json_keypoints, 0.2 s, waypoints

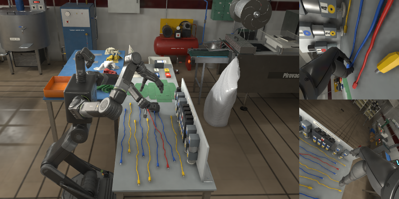R 452 -225 496, 0 0 -100, 100 0 0, 96, tips 15 -12 123, 21 106 124, 4 106 125, -13 107 122, -28 104 102. L 526 316 17, 1 69 -72, -100 2 1, 3, tips 16 -34 124, 16 -58 125, 6 -46 62, -10 -43 55, -22 -42 51. Base. Camera 359 -1601 1181, 5 88 -48, 100 -5 3
{"right": {"points": [452.0, -225.2, 615.6, 394.1, -225.0, 495.6, 510.1, -225.1, 495.7], "thumb": [14.9, -12.0, 123.1], "index": [21.1, 105.6, 124.2], "middle": [3.9, 106.3, 125.3], "ring": [-12.5, 106.7, 121.6], "little": [-28.1, 104.4, 102.2]}, "left": {"points": [524.6, 233.1, 103.5, 514.3, 316.6, 17.3, 537.1, 316.2, 17.1], "thumb": [15.9, -33.9, 123.9], "index": [15.8, -58.1, 125.5], "middle": [6.5, -45.5, 62.2], "ring": [-10.1, -43.3, 55.3], "little": [-21.9, -42.4, 50.6]}, "base": [0.0, 0.0, 0.000]}

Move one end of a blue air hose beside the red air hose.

{"right": {"points": [451.1, -225.2, 616.1, 393.0, -225.1, 496.1, 509.0, -225.1, 496.0], "index": [19.1, 105.6, 124.2], "middle": [3.9, 86.3, 122.3], "ring": [-12.5, 96.2, 122.1], "little": [-27.7, 100.3, 104.2]}, "left": {"points": [523.4, 233.3, 102.2, 515.9, 317.1, 16.1, 535.8, 316.4, 16.0], "thumb": [17.4, -48.6, 119.0], "index": [18.3, -42.7, 119.5], "middle": [6.4, -45.3, 62.7], "ring": [-10.3, -43.7, 55.0], "little": [-21.6, -42.4, 50.6]}, "base": [-0.1, 0.4, 0.000]}
